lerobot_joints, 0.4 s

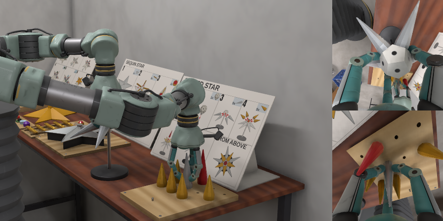R joints 67 41 -67 68 -145 110 -34, 588 -355 38, 0 -1 -100, -92 -38 0, 19, tips 0 -15 147, 16 10 146, -17 10 146. L joints 87 -3 -84 74 -134 117 70, 502 -94 159, 0 0 -100, 84 55 0, 56, tips 0 59 147, 21 -12 147, -21 -12 147. Torso joints 382. Base. Camera -465 -1342 595, 68 69 -25, 72 -70 0
{"right_j1.pos": 67.0, "right_j2.pos": 41.1, "right_j3.pos": -66.9, "right_j4.pos": 68.0, "right_j5.pos": -144.6, "right_j6.pos": 109.6, "right_j7.pos": -34.5, "right_grip.pos": 13, "right_thumb_x.pos": 0.0, "right_thumb_y.pos": -15.1, "right_thumb_z.pos": 146.7, "right_index_x.pos": 15.5, "right_index_y.pos": 9.5, "right_index_z.pos": 146.4, "right_middle_x.pos": -16.7, "right_middle_y.pos": 9.9, "right_middle_z.pos": 146.2, "left_j1.pos": 87.1, "left_j2.pos": -2.6, "left_j3.pos": -83.7, "left_j4.pos": 74.4, "left_j5.pos": -134.1, "left_j6.pos": 117.4, "left_j7.pos": 70.5, "left_grip.pos": 40, "left_thumb_x.pos": 0.0, "left_thumb_y.pos": 58.8, "left_thumb_z.pos": 146.5, "left_index_x.pos": 21.4, "left_index_y.pos": -12.5, "left_index_z.pos": 146.8, "left_middle_x.pos": -21.3, "left_middle_y.pos": -12.3, "left_middle_z.pos": 146.8, "t1.pos": 381.6, "forward.pos": 0.0, "left.pos": 0.0, "turn_left.pos": 0.0}

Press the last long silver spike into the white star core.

{"right_j1.pos": 73.6, "right_j2.pos": 43.1, "right_j3.pos": -69.3, "right_j4.pos": 71.6, "right_j5.pos": -143.7, "right_j6.pos": 116.3, "right_j7.pos": -35.7, "right_grip.pos": 3, "right_thumb_x.pos": 0.0, "right_thumb_y.pos": -2.2, "right_thumb_z.pos": 140.4, "right_index_x.pos": 0.2, "right_index_y.pos": 0.3, "right_index_z.pos": 138.1, "right_middle_x.pos": -2.5, "right_middle_y.pos": 1.3, "right_middle_z.pos": 138.8, "left_j1.pos": 87.1, "left_j2.pos": -2.6, "left_j3.pos": -83.7, "left_j4.pos": 74.6, "left_j5.pos": -134.1, "left_j6.pos": 117.4, "left_j7.pos": 70.6, "left_grip.pos": 27, "left_thumb_x.pos": 0.0, "left_thumb_y.pos": 36.8, "left_thumb_z.pos": 145.5, "left_index_x.pos": -0.6, "left_index_y.pos": 0.5, "left_index_z.pos": 134.8, "left_middle_x.pos": 0.7, "left_middle_y.pos": 0.7, "left_middle_z.pos": 134.8, "t1.pos": 381.7, "forward.pos": 0.0, "left.pos": 0.0, "turn_left.pos": 0.0}
